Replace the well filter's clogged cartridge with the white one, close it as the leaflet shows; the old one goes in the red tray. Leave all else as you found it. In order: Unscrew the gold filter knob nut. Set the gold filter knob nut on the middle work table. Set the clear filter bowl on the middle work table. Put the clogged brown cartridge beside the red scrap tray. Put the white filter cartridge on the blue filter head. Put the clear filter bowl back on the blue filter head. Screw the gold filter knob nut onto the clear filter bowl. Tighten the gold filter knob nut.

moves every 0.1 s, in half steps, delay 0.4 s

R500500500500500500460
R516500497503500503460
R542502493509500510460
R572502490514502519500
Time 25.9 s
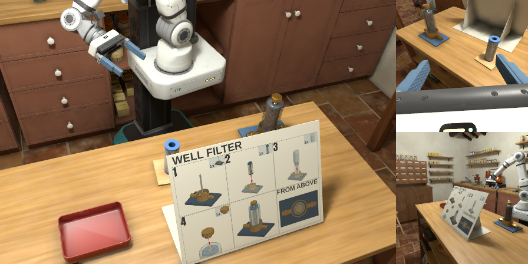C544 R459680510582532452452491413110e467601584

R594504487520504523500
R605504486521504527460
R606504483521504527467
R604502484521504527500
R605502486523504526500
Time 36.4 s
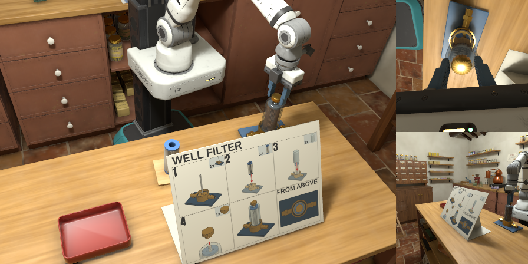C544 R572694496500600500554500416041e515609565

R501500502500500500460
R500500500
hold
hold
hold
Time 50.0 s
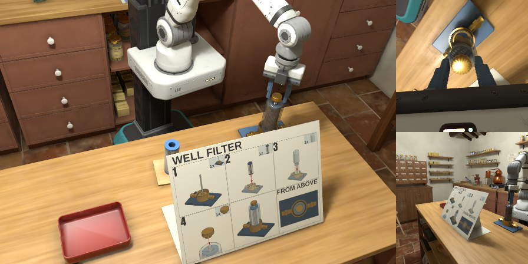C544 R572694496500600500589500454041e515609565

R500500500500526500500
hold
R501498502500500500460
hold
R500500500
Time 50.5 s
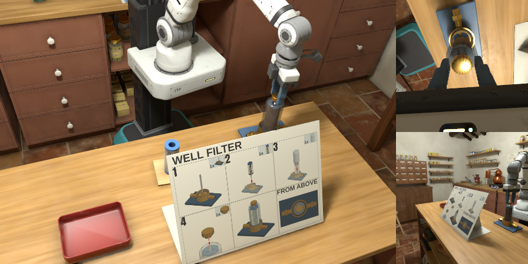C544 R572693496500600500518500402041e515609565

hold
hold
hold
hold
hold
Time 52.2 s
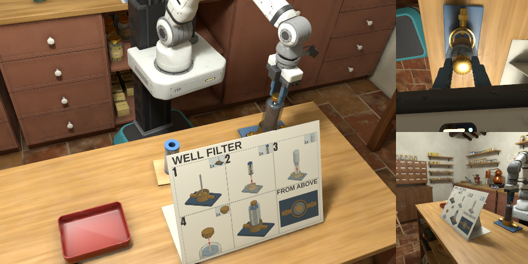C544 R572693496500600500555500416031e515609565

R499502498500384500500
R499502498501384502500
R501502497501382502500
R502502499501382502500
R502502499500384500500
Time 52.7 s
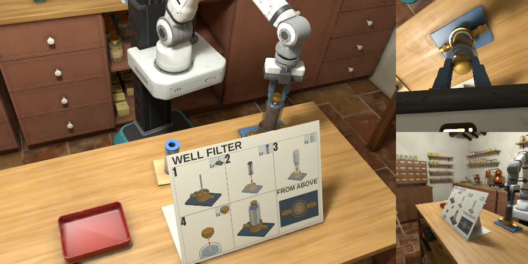C544 R572693496500600500600500506031e515608565

R502502499500384500500
R502502499501382502500
R502502499501382502500
R503502501500384500500
R503502501502384499500
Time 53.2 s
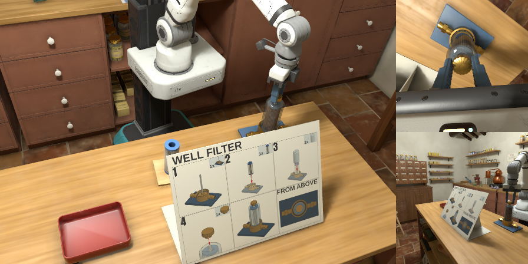C544 R571693496500600500546500589031e515608565

R503502501502382499500
R503502501502382499500
R503502501503382501500
R503502501503384501500
R501502502501384502500
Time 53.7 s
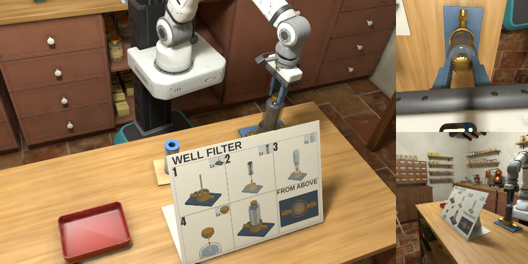C544 R571693496500600500446500584031e515608565

R501502502501382502500
R501502502501390502510
R501502502501430502500
R499502503501472502500
hold
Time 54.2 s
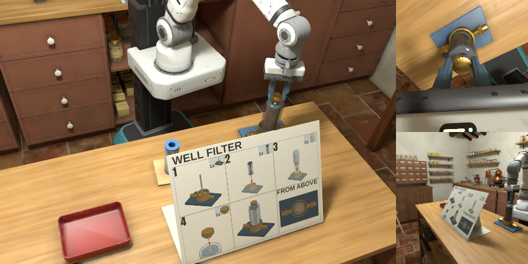C544 R572693496500600499400500495031e515608565

hold
hold
R500500500500546500500
R500500500500594500500
R500498500500614500500
R500498500500614500500
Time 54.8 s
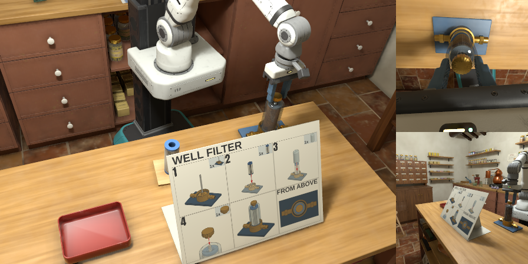C544 R572693496500600500411500454041e515608565

R500500500500616500500
R500500500498616501500
R500500500498616501500
R501498502497614499500
R500500500499614498500
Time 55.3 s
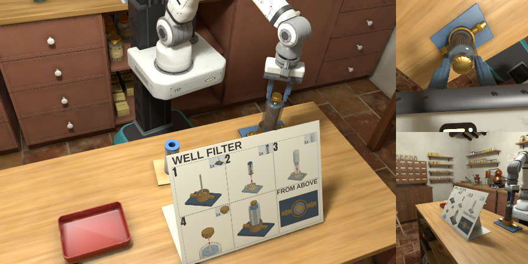C544 R572693496500600500403500525041e515609565

R500500500500616500500
R500500500500616500500
R500500500500616500500
R498498501500616500500
R500500500500614500500
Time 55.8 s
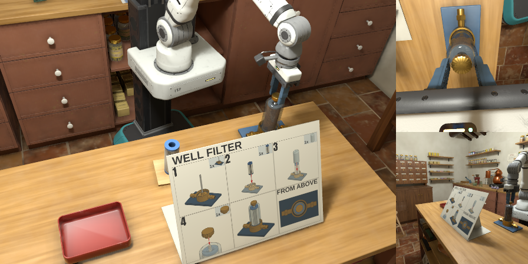C544 R572693496500600500473500596041e515608566

R500500500500614500500
R500500500500616500500
R500500500498616501500
R500500500498614501500
R501498502499614498500
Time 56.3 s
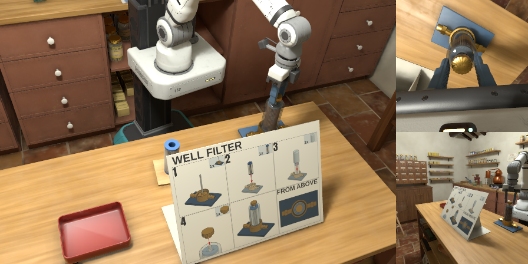C544 R572693496500600500570500571041e515609565

R500498500499616498500
R500500500500616500500
R500500500500616500500
R500500500498616501500
R498498501498614501500
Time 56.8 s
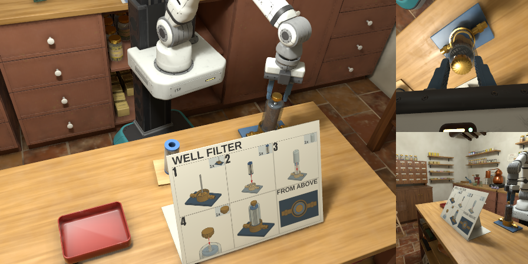C544 R572693496500600500597500476041e515609565

R500500500500614500500
R500500500499608498500
R500500500498570501500
hold
R500500500500504500500
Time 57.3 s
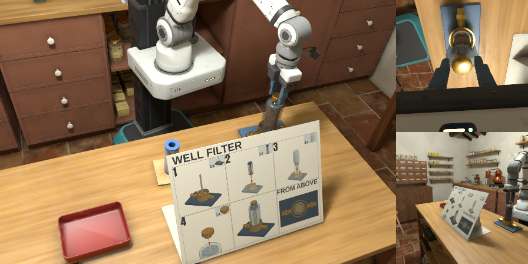C544 R572693496500600500528500404041e515609565

R500500500500500500460
hold
hold
hold
hold
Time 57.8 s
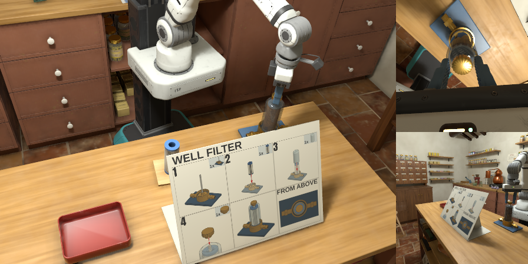C544 R572694496500600500476500403041e515609565

hold
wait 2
R500500500502454499500
R500500500502408499500
R500498500502386499500
R500498500502384499500
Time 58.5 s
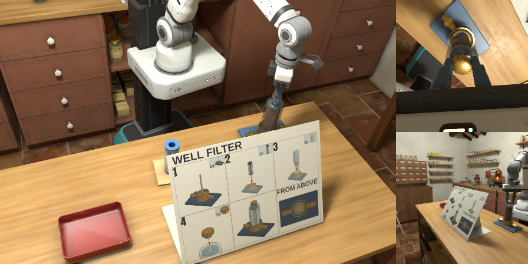C544 R572693496500600500476500403031e515609565

R500498500502384499500
R500498500503386501500
R500498500503386501500
R500498500503384501500
R500498500501384502500
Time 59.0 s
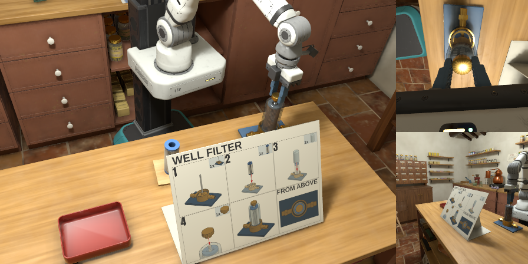C544 R572693496500600499557499418031e515608565

R500498500501384502500
R500498500501384502500
R500496500501384502500
R502496499501384502500
R502496499501384502500
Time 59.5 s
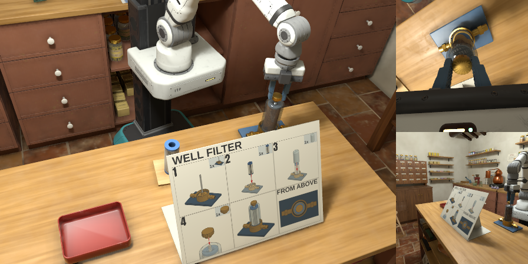C544 R572693496501600500600499507031e515608566

R502496499500386500500
R502496499500386500500
R502496499500384500500
R502496499500384500500
R503496501500384500500
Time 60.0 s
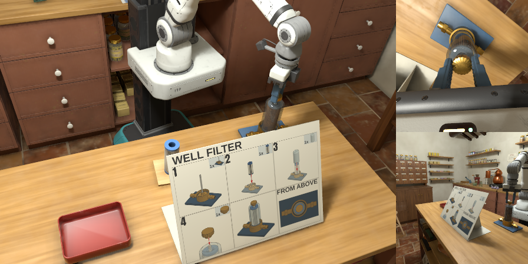C544 R571693496500600500544500590031e515609565

R503496501500384500500
R503496501502384499500
R501494502502384499500
R501494502501384502500
R501494502501386502500
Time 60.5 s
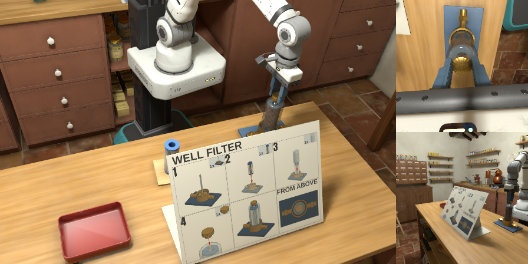C544 R571693496500600500445500583031e515608565

R501496502501386502500
R500500500502392499500
R500500500502430499500
hold
R500500500500496500500
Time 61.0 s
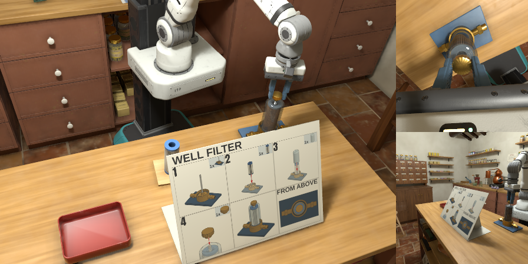C544 R572692496500600500400500494031e515608566

hold
hold
R500478500
R503460497
R520466490
R543490476500498500500
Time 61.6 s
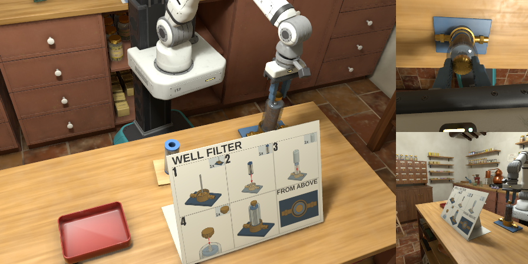C544 R572693496500600500411500454031e515609565

R570512461500496500500
R585522452500496500500
R593528450500496500500
R592534448
R585550452499496498500
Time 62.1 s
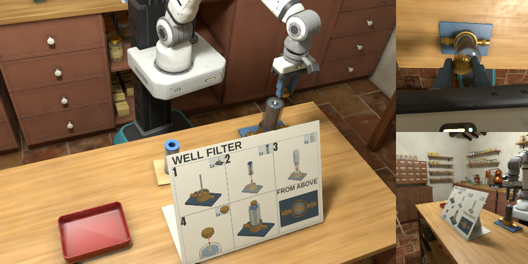C544 R578687492500600500411500454031e517610563

R573570458
R552590471
R533602483497498499500
R515608493
R506608498
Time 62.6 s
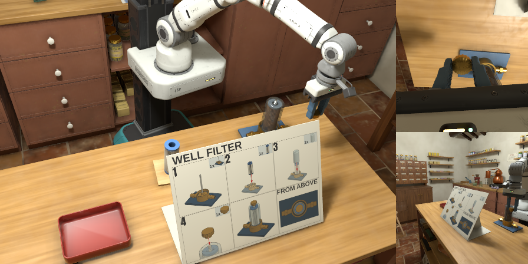C544 R599695481499600501413500451031e536628548

R500598500
R498580501
R498556501
R498534501
R498516501
